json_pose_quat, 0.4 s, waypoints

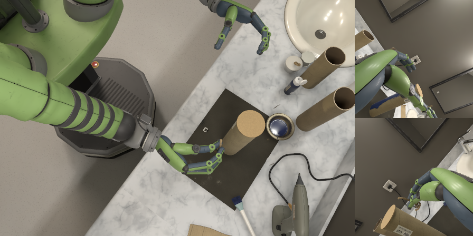R 710 -35 297, 65 74 -17, 76 -65 1, 4, tips 15 32 146, 23 50 144, 6 52 144. L 610 206 356, 50 -86 9, -86 -50 1, 94, tips 15 14 145, 23 -95 144, 6 -96 144. Camera 702 -199 994, -16 23 -96, 82 58 0
{"right": {"position": [0.710, -0.035, 0.297], "rotation": [0.266, -0.696, -0.320, -0.586], "gripper": 0.004, "thumb": [0.015, 0.032, 0.146], "index": [0.023, 0.050, 0.144], "middle": [0.006, 0.052, 0.144]}, "left": {"position": [0.610, 0.206, 0.356], "rotation": [0.370, 0.586, -0.335, 0.639], "gripper": 0.094, "thumb": [0.015, 0.014, 0.145], "index": [0.023, -0.095, 0.144], "middle": [0.006, -0.096, 0.144]}}

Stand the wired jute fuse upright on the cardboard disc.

{"right": {"position": [0.728, 0.019, 0.363], "rotation": [0.298, -0.676, -0.357, -0.572], "gripper": 0.001, "thumb": [0.015, 0.034, 0.146], "index": [0.022, 0.049, 0.143], "middle": [0.006, 0.051, 0.143]}, "left": {"position": [0.610, 0.205, 0.356], "rotation": [0.369, 0.586, -0.335, 0.638], "gripper": 0.095, "thumb": [0.015, 0.015, 0.145], "middle": [0.006, -0.095, 0.144]}}
